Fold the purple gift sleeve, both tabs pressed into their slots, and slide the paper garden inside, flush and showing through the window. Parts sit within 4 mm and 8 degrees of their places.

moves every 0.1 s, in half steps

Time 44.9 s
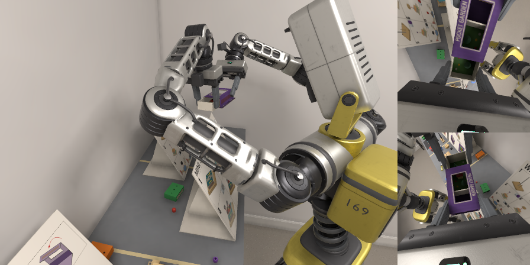C530 R524580453471570435414511550061e607566482 L510582431518598506585487450055e483556363

L510500517
L502500505500500500510
L500500500500500500509
L498500495
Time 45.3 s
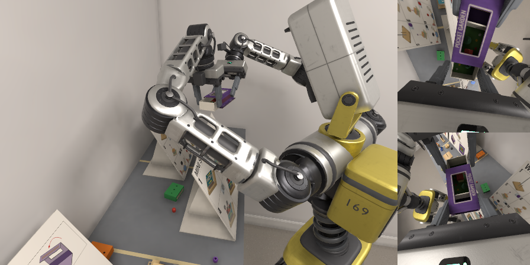C530 R524580453471570435414512550061e607566482 L511582433518598506585487450064e484555365

L483502469500494500500
L469502447500490500500
L474502456500492500500
hold
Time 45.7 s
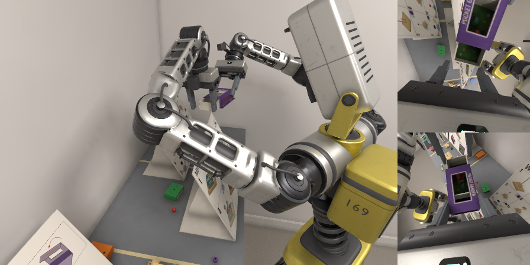C530 R523580453471570435414512550061e607566482 L507582424518598507588488454064e481557357

hold
L501500503498500499495
hold
hold
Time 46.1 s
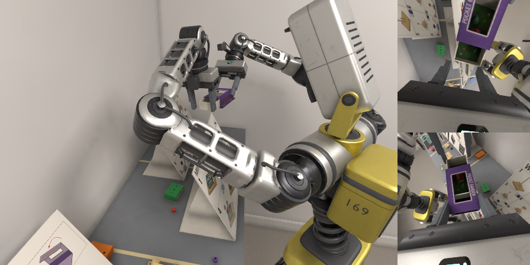C530 R524580453471570435414512550061e607566482 L507582425518598506588487454059e481557357

L500500500499500502495
hold
L500500500500500500495
hold
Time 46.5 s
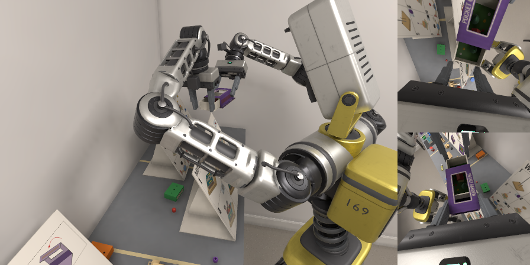C530 R524580453471570435414512550061e607566482 L507582425517598506588487454049e481557357

L500500500
L503500503
L509502515
L518504528
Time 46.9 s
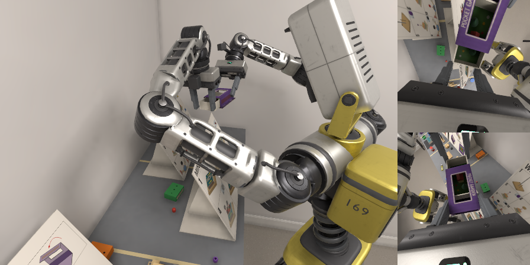C530 R524580453471570435414512550061e607566482 L507582426518598506588487454049e481557359

L521506536500500500497
L521504536500500500497
L517504527
L510502517
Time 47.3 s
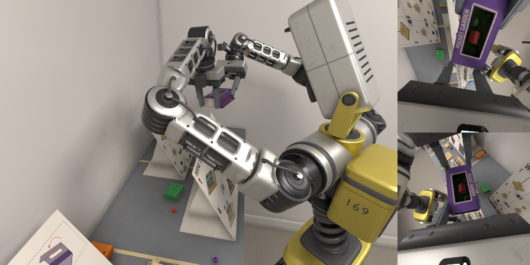C530 R524580453471570435414512550061e607566482 L512583433518598506588487454046e484556365

L505502509
hold
hold
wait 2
L490500483505500498500
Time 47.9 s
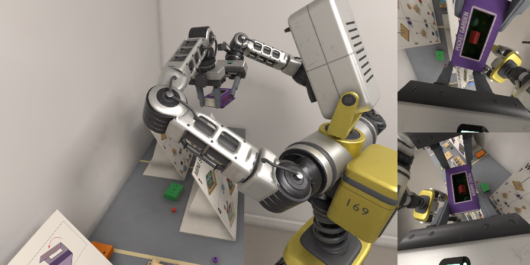C530 R524580454472570435414512550061e607566482 L512583434518598506588487454046e484556366

R499500502500502500500 L478498460511500496500
R506502520500508500500 L461498435515500491500e470522408
R515506546502514501500 L452498420518500488500
R524508578504522502500 L449498412519500487500
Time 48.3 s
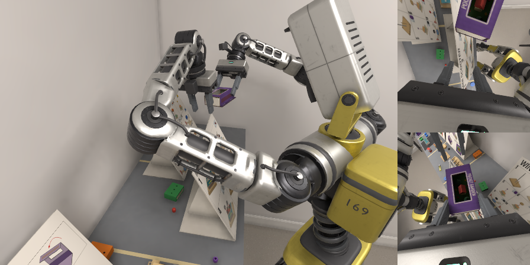C530 R525581458468570437417511555061e610567484 L505583422523596516587487453046e478561349

R532510601504528500500 L450498415518500488500
R537510610504530500500 L459498430515500491500
R537512610504530500500 L472498450511500494500
R536512612504532502500 L485498474
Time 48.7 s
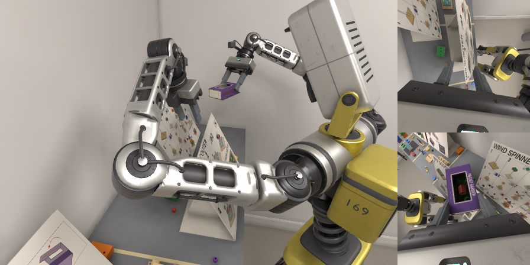C530 R532583481455572447431509571061e621568487 L496583407529591528586487451046e477570330

R536512612504532502500
R536510612504532502500
R536510612504532500500
R536512612504532500500
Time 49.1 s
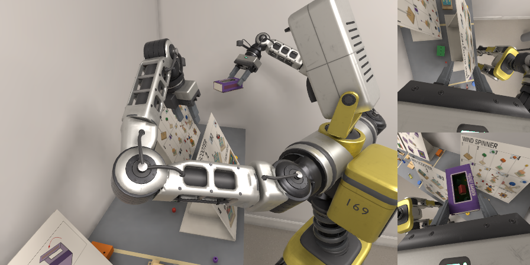C530 R540585505443573461450506586061e627570488 L496582406530591528586487451046e477570329

R537516610504532502500
R535530605504532502500
R532548597504532502500
R523574576504532502500e532528507
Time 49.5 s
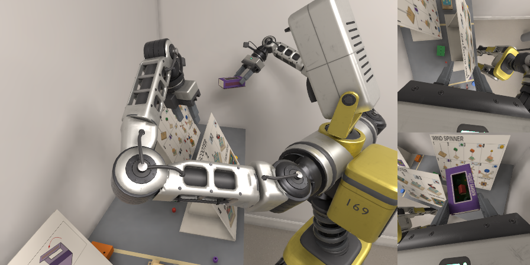C530 R548592527435573477471504596061e630573489 L496582406530591528586487451046e477570329

R515596555504532502500e547536508
R507608529503532503500
R502612514503532503500
R501612507503530503500
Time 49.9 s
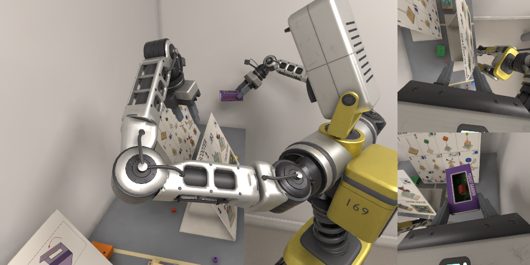C530 R550614536431572495495502600061e641581490 L496582406530591528586487451046e477570329

R500612504504530502500
R500612504502532501500
R500612504501530503500
R500614504501526503500
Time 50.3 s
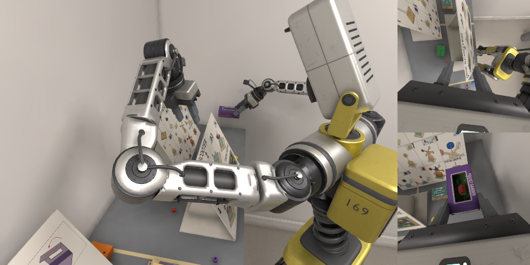C530 R550638537431571512517500598061e647589489 L496582406530591528586487451046e477570329

R500614504501520503500
R499612502
R502608501
R502590501
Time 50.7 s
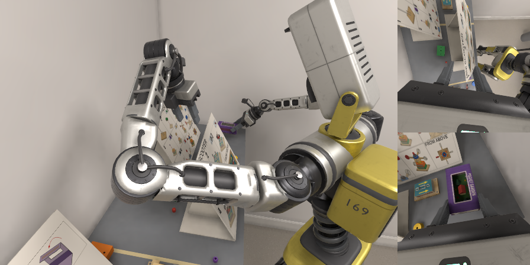C530 R550663537431570518526500597061e644599489 L496583406530591528586487451046e477570329

R500564500
R500534500
hold
hold
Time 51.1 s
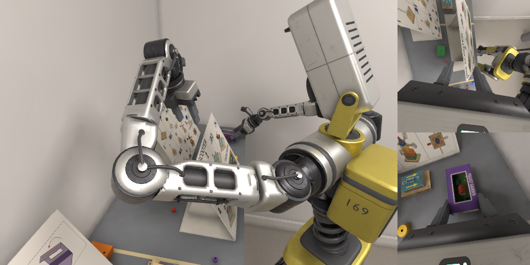C530 R550672537431570519526500597061e641604489 L496582406530591528586487451046e477570329

hold
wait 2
R500504500
R500508500
R498510499
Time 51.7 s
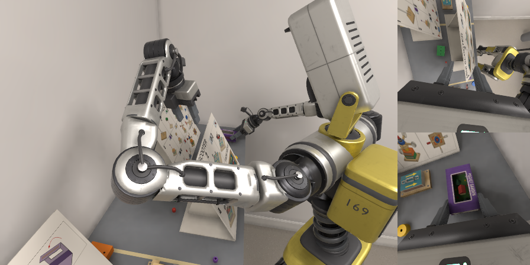C530 R550672537431570518526500597061e641605488 L496583406530591528586487451046e477570329

R500510500
R500510500
R500510500
R498510499
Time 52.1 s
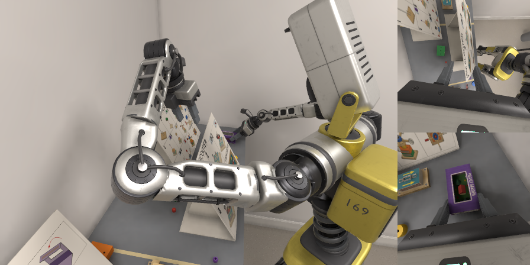C530 R550674537431570518526500597061e641606488 L496582406530591528586487451046e477570329

R500510500500502500521
hold
hold
hold
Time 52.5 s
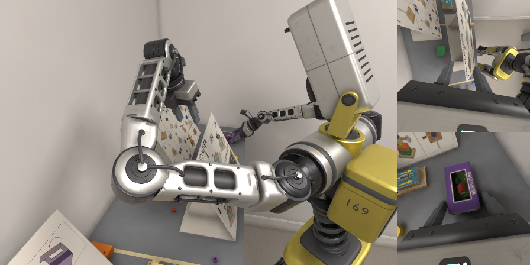C530 R550676537431570519527500596082e640607488 L496583406530591528586487451046e477570329

hold
R503496499
R504492500
R507490499
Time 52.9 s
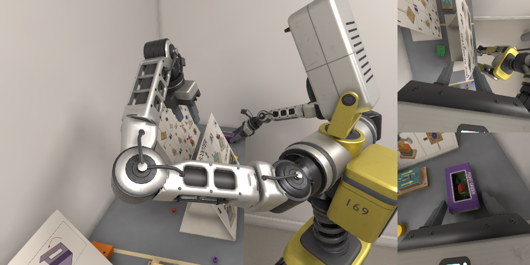C530 R550675537431570519527500596082e641606488 L496583406530591528586487451046e477570329

R506492496
R505492498
R507490499
R507490499
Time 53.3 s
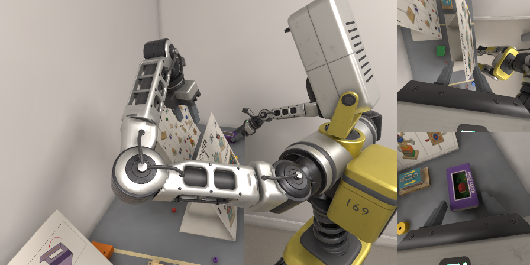C530 R552673537431570519527500596082e643604488 L496583406530591528586487451046e477570329

R505490498
R505490498
R507490499
R507490499
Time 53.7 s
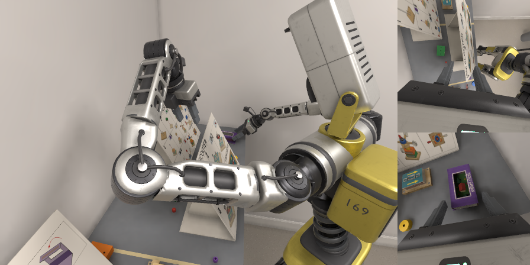C530 R553671536431570519527500596082e645603488 L496583406530591528586487451046e477570329

R505490498
R505490498
R505490498
R507490499
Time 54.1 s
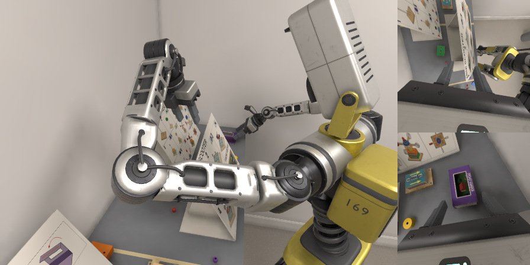C530 R554668536431570519527500596082e647601488 L496583406530591528586487451046e477570329

R504490500
R504490500
R503490499
R503490497
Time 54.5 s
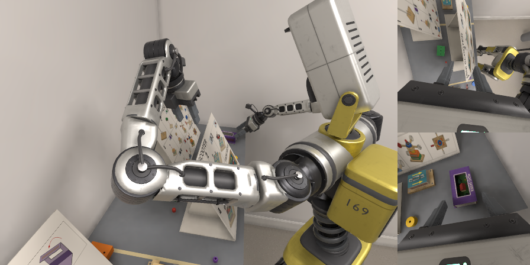C530 R555666536431570519527500596082e648600488 L496583406530591528586487451046e477570329

R505490498
R504488500
R503488499
R503490499
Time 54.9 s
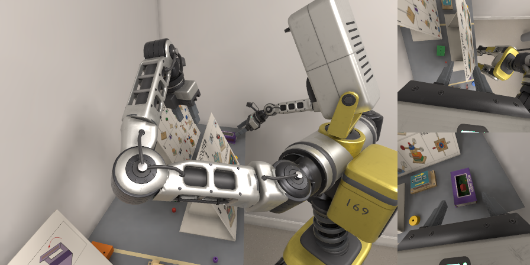C530 R556664535431570519527500596082e650598488 L496583406530591528586487451046e477570329

R504490500
R504490500
R503488499
R503488499
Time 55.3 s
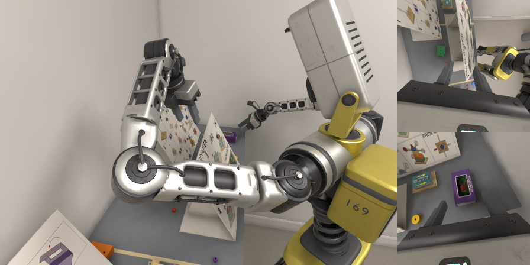C530 R557661535431570519527500596082e651597488 L496583406530591528586487451046e477570329

R503490499
R504490500
R504488500
R503488499
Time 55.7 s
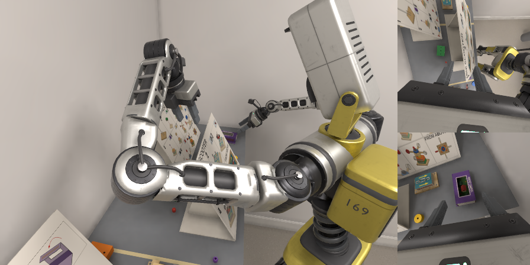C530 R558659535431570519527500596082e652596488 L496582406530591528586487451046e477570329

R503490497
R503490497
R504490500
R504488500
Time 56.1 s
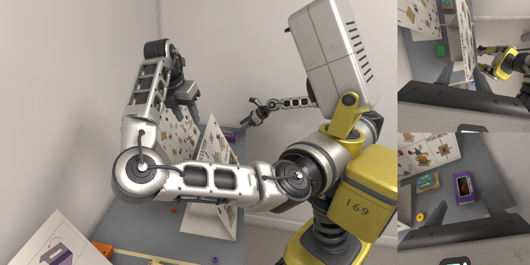C530 R559657535431570519527500596082e654595487 L496583406530591528586487451046e477570329

R503488499
R503488499
R503490499
R504490500
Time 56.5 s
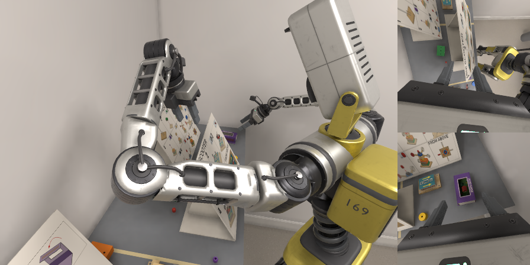C530 R559655535431570519527500596082e655594487 L496583406530591528586487451046e477570329

R504490500
R503488499
R503488499
R503488499
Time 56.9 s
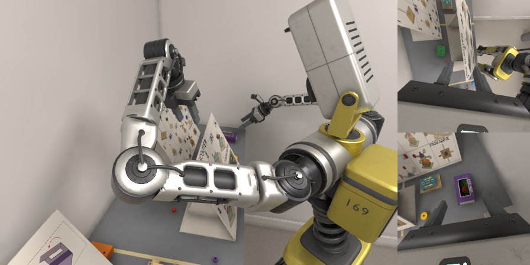C530 R560652534431570519527500596082e656593487 L496583406530591528586487451046e477570329

R503490499
R504490500e502486501
R504490500e505488498
R503488499
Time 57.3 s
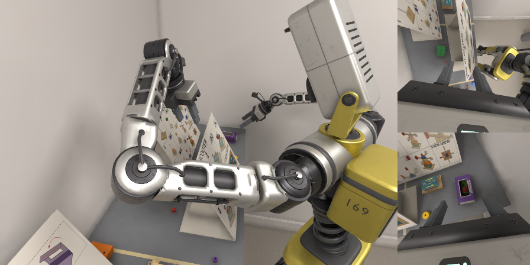C530 R561650534431570519527500596082e657591487 L496583406530591528586487451046e477570329

R503490497
R504488500
R504490500
R503490499
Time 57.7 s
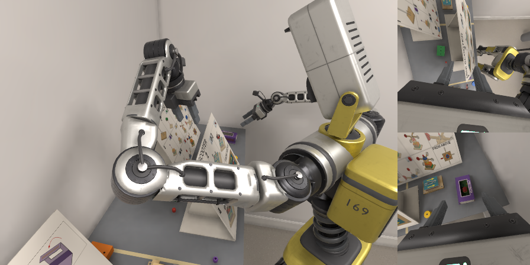C530 R562647534431570519527500596082e658590486 L496582406530591528586487451046e477570329

hold
hold
hold
hold
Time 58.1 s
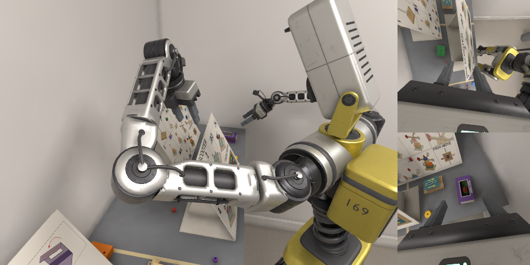C530 R562647534431570519527500596082e658590486 L496583406530591528586487451046e477570329

hold
hold
hold
hold
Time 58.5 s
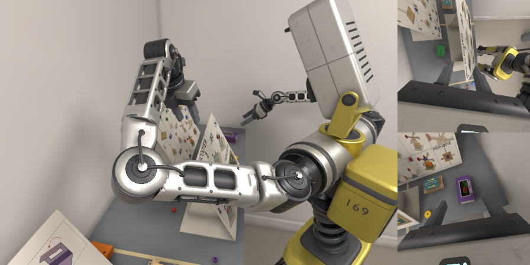C530 R562647534431570519527500596082e658590486 L496583406530591528586487451046e477570329

done
